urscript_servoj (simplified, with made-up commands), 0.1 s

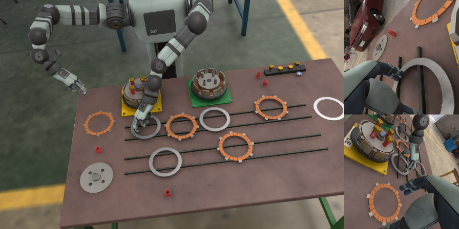R joints 158 73 32 91 69 -43 -127, 427 -405 158, -1 0 -100, 50 87 -1, 74, tips 13 -4 104, 20 83 105, 5 83 105, -8 34 55. L joints 111 -9 50 72 27 -5 -50, 566 -125 31, 9 8 -99, -63 78 0, 74, tips 13 4 105, 20 -82 105, 5 -83 105, -8 -34 56. Torso joints 659. Base. Camera 1363 12 1052, -63 -1 -78, 9 99 -9
right: servoj([2.7591, 1.2682, 0.5567, 1.5866, 1.2096, -0.7478, -2.2182])
right: rq_move(20)
right: set_thumb([0.013, -0.004, 0.104])
right: set_index([0.020, 0.083, 0.105])
right: set_middle([0.005, 0.083, 0.105])
right: set_ring([-0.008, 0.034, 0.055])
left: servoj([1.9421, -0.1624, 0.8772, 1.2531, 0.4731, -0.0810, -0.8749])
left: rq_move(21)
left: set_thumb([0.013, 0.004, 0.105])
left: set_index([0.020, -0.082, 0.105])
left: set_middle([0.005, -0.083, 0.105])
left: set_ring([-0.008, -0.034, 0.056])
set_torso([0.659])
set_base([0.000, 0.000, 0.0000])

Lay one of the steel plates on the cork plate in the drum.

right: set_ring([-0.008, 0.034, 0.056])
left: servoj([1.9157, -0.1714, 0.8627, 1.2504, 0.4597, -0.0574, -0.8761])
left: rq_move(22)
left: set_index([0.020, -0.083, 0.105])
left: set_ring([-0.008, -0.033, 0.055])
set_base([0.000, 0.000, -0.0001])
